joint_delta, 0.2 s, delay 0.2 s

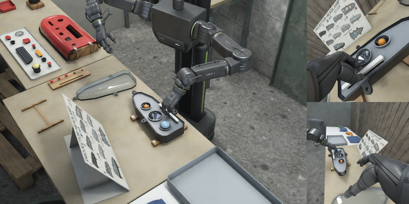R joints 126 48 -107 98 131 -51 25, 504 -80 278, -28 47 -84, 87 50 0, 79, tips 13 -6 104, 20 85 106, 6 86 105, -9 34 55, -18 33 50. L joints 100 69 -99 103 80 -55 23, 554 312 87, -1 -1 -100, -96 26 1, 8, tips 13 -29 105, 20 -49 106, 5 -49 105, -9 -36 47, -18 -35 43. Torso joints 629. Base. Camera 1584 1088 1311, -57 -48 -67, -63 78 -3

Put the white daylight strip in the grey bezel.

R500500500500500500500501t500500500i500500500m500500500r500500500l500500500 L491500498500493509503492t502489497i498507497m500505498r500501500l500500500 B500500500
